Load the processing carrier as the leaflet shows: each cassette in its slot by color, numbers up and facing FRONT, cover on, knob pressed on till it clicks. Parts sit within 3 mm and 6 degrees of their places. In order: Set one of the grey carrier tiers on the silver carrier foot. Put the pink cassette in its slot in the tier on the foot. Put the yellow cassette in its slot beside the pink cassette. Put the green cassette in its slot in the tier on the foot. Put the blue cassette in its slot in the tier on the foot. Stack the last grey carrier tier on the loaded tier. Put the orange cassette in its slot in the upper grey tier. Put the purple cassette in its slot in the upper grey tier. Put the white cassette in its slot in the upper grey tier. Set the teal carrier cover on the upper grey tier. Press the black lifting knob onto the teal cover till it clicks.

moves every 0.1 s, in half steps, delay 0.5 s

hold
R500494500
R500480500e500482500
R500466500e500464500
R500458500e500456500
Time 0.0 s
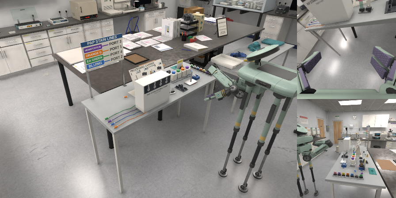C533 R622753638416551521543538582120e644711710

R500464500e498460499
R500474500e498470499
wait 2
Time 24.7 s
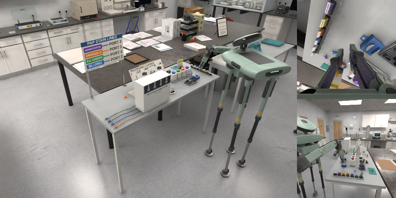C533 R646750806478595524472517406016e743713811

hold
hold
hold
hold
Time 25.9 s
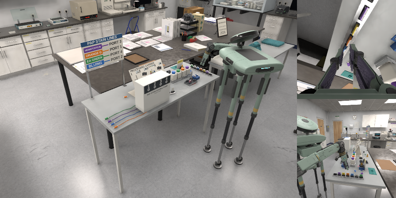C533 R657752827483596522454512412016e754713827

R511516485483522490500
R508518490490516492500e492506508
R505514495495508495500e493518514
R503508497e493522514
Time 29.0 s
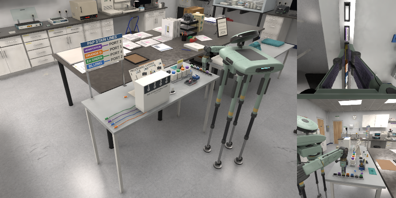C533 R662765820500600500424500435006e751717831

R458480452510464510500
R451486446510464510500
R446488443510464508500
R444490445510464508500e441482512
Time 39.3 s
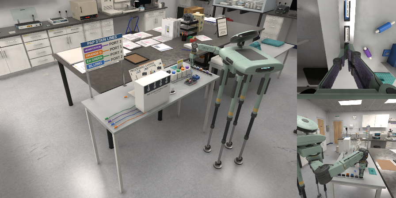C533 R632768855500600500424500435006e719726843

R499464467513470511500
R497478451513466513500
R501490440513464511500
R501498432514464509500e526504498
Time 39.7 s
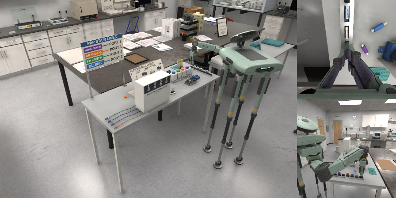C533 R632759855500600500424500435006e718722842

R502502428514464507500e522502497
R501504424512464506500e514504499
R503506425509464502500e506506501
R503506423508462500500e499504502
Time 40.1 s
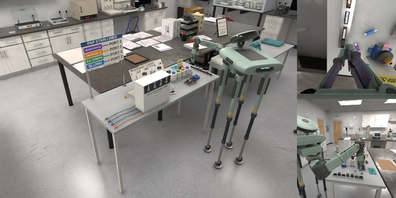C533 R632750848492599508438501421006e722719840

R503502425508462498500e492500502
R505500425507460496500
R503498425505460495500
R503494423502462491500
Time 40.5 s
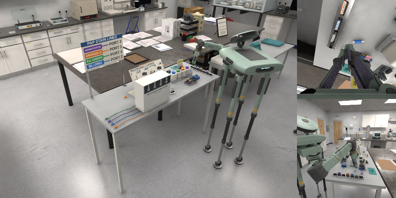C533 R632750833483597515461507408006e727720840

R500490422502462489500
R498488418499462488500e448478498
R495486415499462488500e441472493
R492484414497464486500
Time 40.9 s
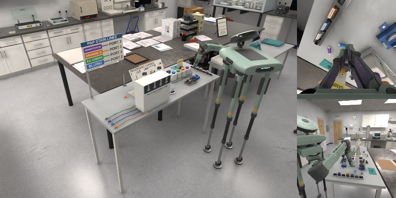C533 R633750817479596516489514402006e725720840

R490484410494464485500
R485488407494464483500
R479498408494466483500
R475508407492466483500e406486475
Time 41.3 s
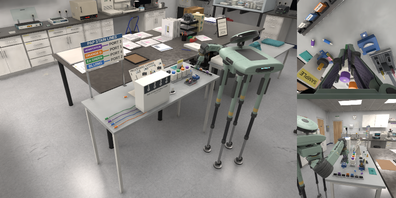C533 R634749800482598512518516403006e716717840

R472524424491470488500e421500477
R471542447494478491500
R472552467495488495500
R477548479
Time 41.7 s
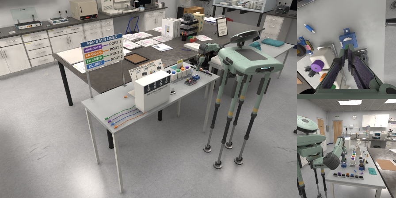C533 R632746781490599506545510411006e700711837

R484536485
R490520492500500500500
R495508497
hold
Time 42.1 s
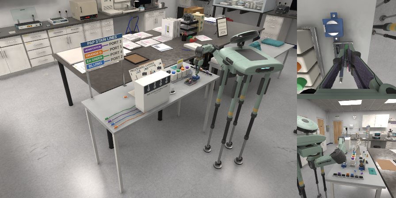C533 R626750765500600501563501423006e682711832

hold
R502506500500500502500
R504512499
R502514500
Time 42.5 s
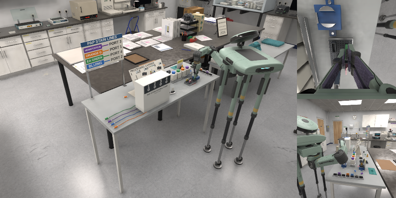C533 R622758761501600500565499424006e676714831

R500516500
R500520498
R500520500
R500514500e502500501
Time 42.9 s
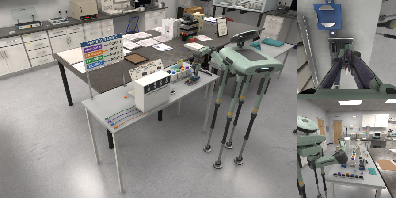C533 R622759761501600500565499424006e676714832

hold
hold
hold
R500500500500500500510
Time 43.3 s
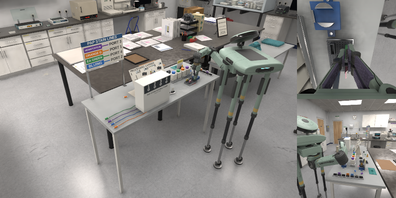C533 R622763761501600500565499424006e676716832

hold
hold
hold
R500496500
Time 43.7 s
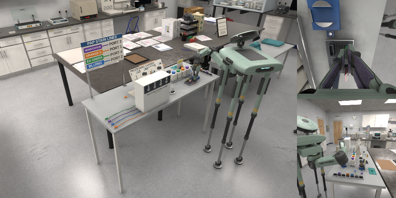C533 R622764761501600500565499424006e676716832

R503474503
R508452508
R523438521
R536438531502504501500
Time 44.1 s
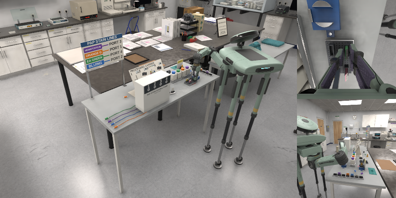C533 R622764761501600500565499424016e676716832

R535456537504516507500
R527474539505526513500e569480513
R519488545506532517500
R518494553506532517500
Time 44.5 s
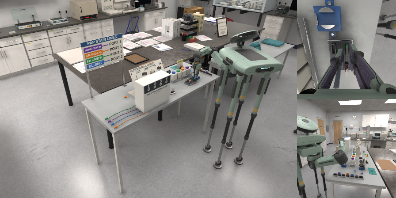C533 R624757762500600500565499424016e677714832

R520500559506534515500
R518502561504534516500
R518506561503534514500
R518508561501534514500
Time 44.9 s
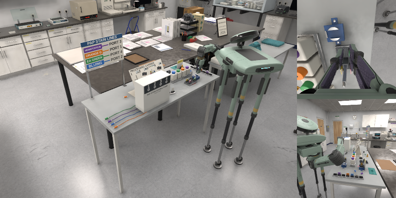C533 R630749770493600503554506416016e689711835

R516510562501536512500
R516510562501536512500
R516510562500536510500e565512497
R518510561498536509500e560512494
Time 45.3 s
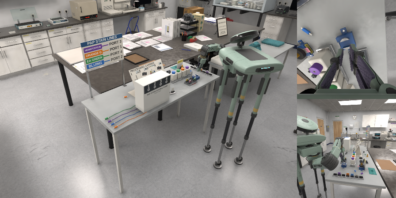C533 R634749783482598509530514406016e705711838

R518510560497536507500e552512494
R516510560495536505500e548512493
R516508560495536503500
R514506562495536503500
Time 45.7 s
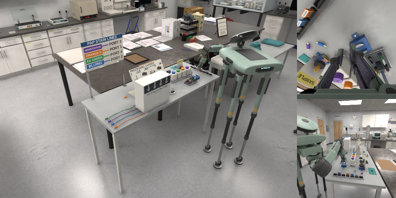C533 R638751796476596514503516401016e720716840

R515506564495536503500
R517506566495536503500
R518506568494538501500
R515508566494536501500
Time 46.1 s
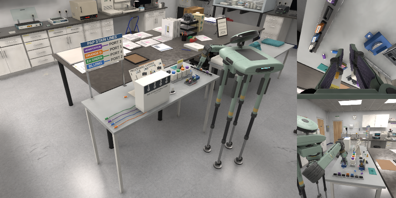C533 R641753809476595518476512404016e732719839

R514512562492536502500e519504494
R513516555492534502500e517502494
R508518535494528501500e509500496
R504516518496520501500
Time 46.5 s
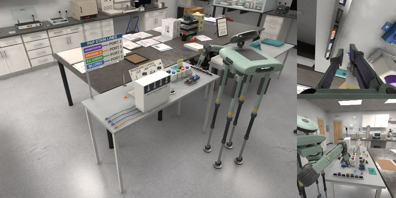C533 R645754823479596519451507413016e740721837

R502510508498512500500
R501504504500506500500
hold
hold
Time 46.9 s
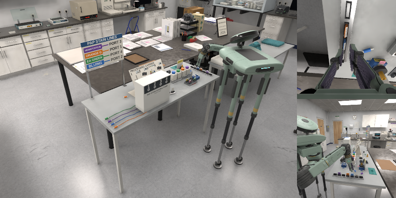C533 R647757836483597518430501428016e744723836

R500520498
R500538498
R500540500
R500534500
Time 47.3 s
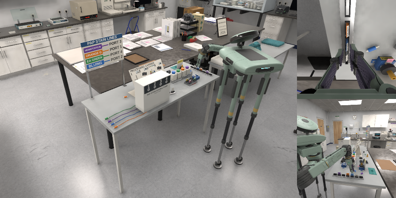C533 R648759837484597518425500434016e744723836

R500518500
R500506500
hold
hold
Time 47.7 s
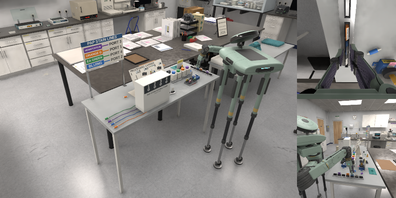C533 R648764837484597518425500434016e745725836

R500500500500500500484
hold
hold
hold
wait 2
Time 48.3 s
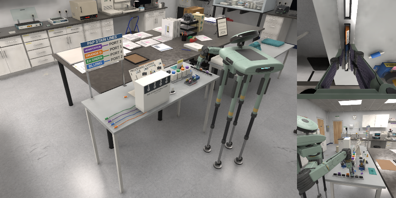C533 R648768837484597518425500434016e745727837

R500492500
R500478500
R500460500
R500440500e494466493
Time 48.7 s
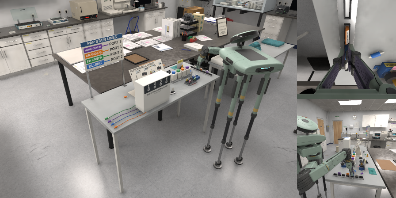C533 R648768837484597518425500434006e745727837

R497438495502492500500e494466493
R492452483504480501500
R487468468506468501500
R481480453506464501500
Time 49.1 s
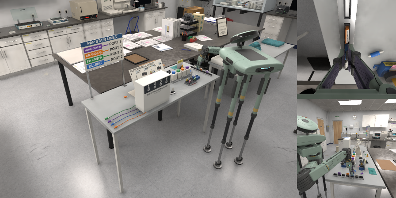C533 R648766837484597518425500434006e745726837

R476488440506464501500
R474492432508462500500
R473494428508462498500e467488508
R476494430506462499500e464486506
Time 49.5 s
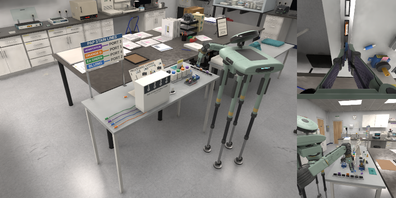C533 R647754836483597519429501429006e743721836

R476496432506462499500
R476498434506464499500
R477498436505462497500
R478496441503462495500
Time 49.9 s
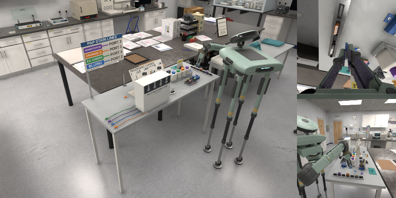C533 R642751823477595519451506413006e738720837

R479496443501462496500
R479496445501462494500
R480494449499462494500
R479494452497464495500
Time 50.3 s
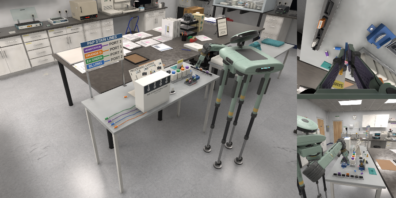C533 R637750809474595517477511403006e730718839

R477496452497464495500e449500502
R474496451495464495500e446500498
R472496451492462494500e445508500
R470498451490462494500
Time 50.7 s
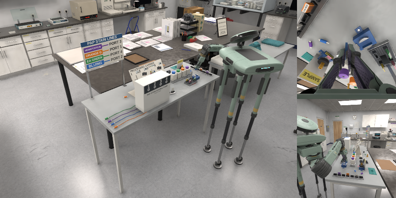C533 R633749796473596512505514401006e719717840

R471502453489464496500
R474506457489466498500
R475518465489470498500
R475532473492480500500
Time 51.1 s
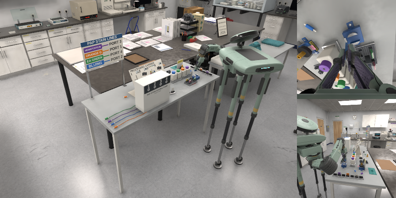C533 R628748786476597503532511406006e708717840

R477542479496488501500
R479542482
R484532485e487506499
R490520492
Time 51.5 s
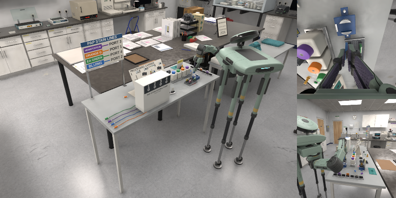C533 R622748776480597489557502418006e695721840

hold
R500502500
hold
hold
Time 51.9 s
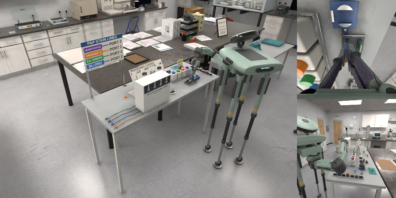C533 R617756770482597484565499424006e688727840

hold
R502504500503500503500
R501508498508500506500
R501512498
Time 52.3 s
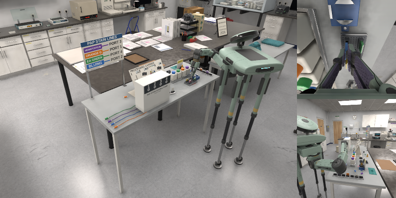C533 R616759769482597484565500424006e688727840

R502516500503500503500
R500522500
R500524500
R500516500
hold
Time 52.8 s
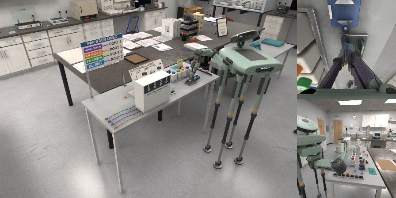C533 R616759769480597486565503424006e688727840

hold
hold
R500502500500500498528
hold
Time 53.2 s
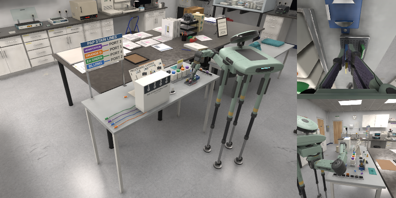C533 R616764769478597487565505424006e689729841

R500500500500500500500
hold
hold
hold
R500496500
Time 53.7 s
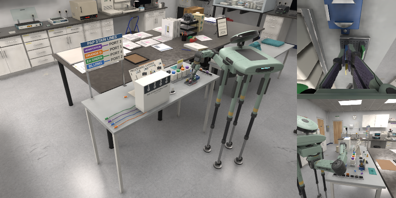C533 R616764769478597487565505424007e689729841

R500476502
R506452507
R523438519500500502500e526472498
R534432533
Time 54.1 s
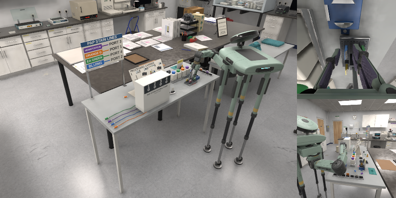C533 R616764769478597487565505424034e689729841

R511426540506498509500
R477426542513496513500
R443434538515498513500
R422442534515498511500e464456478
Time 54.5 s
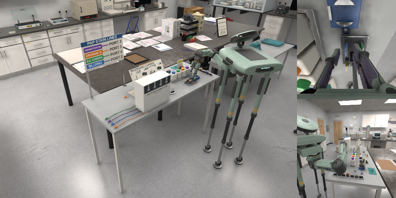C533 R617759770478597487565505424034e689727840

R412456535514500507500
R406462536513500505500
R404472537511500504500
R402482539511500502500
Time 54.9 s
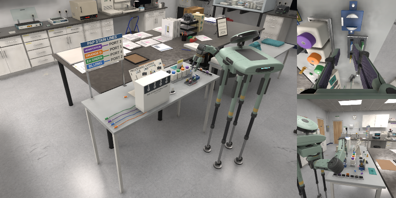C533 R619744777473596491566512425034e695721840

R404496545510502498500e441482466
R405508549511502495500e438486463
R411522551508502492500e436498463
R418536552505502487500e434510464
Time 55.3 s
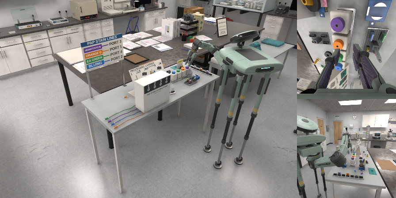C533 R601733785468595500565522428034e685713835

R424552554502502483500e430518463
R433564555500502482500e427528461
R442576550495500479500e431536458
R453580544491500478500
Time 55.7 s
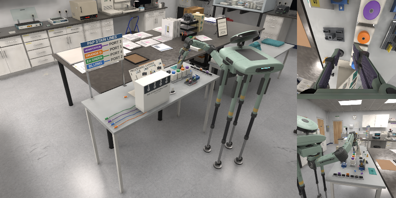C533 R580731794470595507566525429034e672710827

R470570530491498479500
R485554514494498485500
R493534506496498491500
R497518503
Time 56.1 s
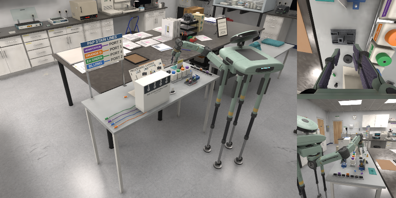C533 R564741805483598508568517429034e657714819

hold
hold
hold
R500522502500502500503
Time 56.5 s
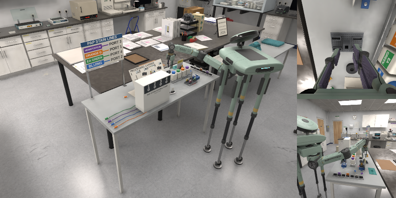C533 R557755812498600501570502429034e645721810

R500544502
R500554500
R500544498
R502522500e506504509
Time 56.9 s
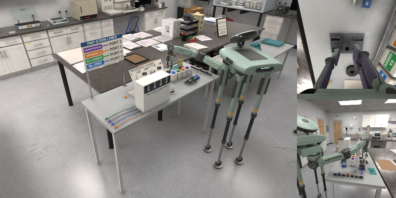C533 R557757812500600500570500429034e643722809

hold
R500498500
hold
hold
